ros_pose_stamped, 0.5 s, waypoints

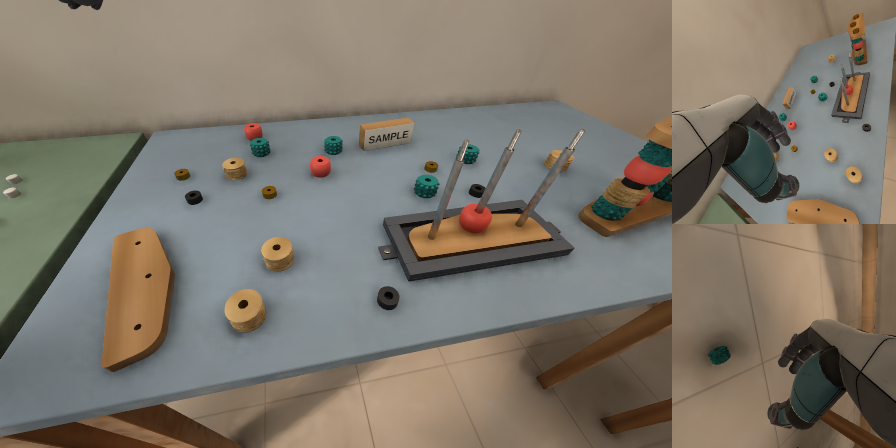R 134 -438 180, -17 -63 -75, 84 30 -45, 60, tips 21 18 153, 34 98 154, 9 98 154. L 537 102 1079, 0 0 -100, -65 76 0, 50, tips 21 -23 153, 34 -93 154, 9 -93 155. Camera 304 -22 1079, 69 -19 -70, -27 -96 0
right_pose: {position: {x: 0.1342, y: -0.4376, z: 0.1800}, orientation: {x: 0.486, y: 0.801, z: -0.337, w: 0.097}}
right_gripper: {position: 0.0599}
right_thumb: {thumb_x: 0.0210, thumb_y: 0.0181, thumb_z: 0.1530}
right_index: {index_x: 0.0339, index_y: 0.0983, index_z: 0.1540}
right_middle: {middle_x: 0.0089, middle_y: 0.0983, middle_z: 0.1541}
left_pose: {position: {x: 0.5370, y: 0.1019, z: 1.0792}, orientation: {x: 0.345, y: -0.939, z: 0.002, w: 0.001}}
left_gripper: {position: 0.0496}
left_thumb: {thumb_x: 0.0211, thumb_y: -0.0232, thumb_z: 0.1533}
left_index: {index_x: 0.0337, index_y: -0.0932, index_z: 0.1545}
left_middle: {middle_x: 0.0092, middle_y: -0.0932, middle_z: 0.1547}

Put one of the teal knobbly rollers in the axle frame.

right_pose: {position: {x: 0.1247, y: -0.4280, z: 0.1557}, orientation: {x: 0.525, y: 0.783, z: -0.306, w: 0.130}}
right_gripper: {position: 0.0554}
right_thumb: {thumb_x: 0.0220, thumb_y: 0.0231, thumb_z: 0.1530}
right_index: {index_x: 0.0339, index_y: 0.0963, index_z: 0.1550}
right_middle: {middle_x: 0.0089, middle_y: 0.0973, middle_z: 0.1541}
left_pose: {position: {x: 0.5374, y: 0.1017, z: 1.0784}, orientation: {x: 0.344, y: -0.939, z: 0.002, w: 0.001}}
left_gripper: {position: 0.0499}
left_thumb: {thumb_x: 0.0212, thumb_y: -0.0229, thumb_z: 0.1533}
left_index: {index_x: 0.0336, index_y: -0.0932, index_z: 0.1544}
left_middle: {middle_x: 0.0092, middle_y: -0.0933, middle_z: 0.1547}
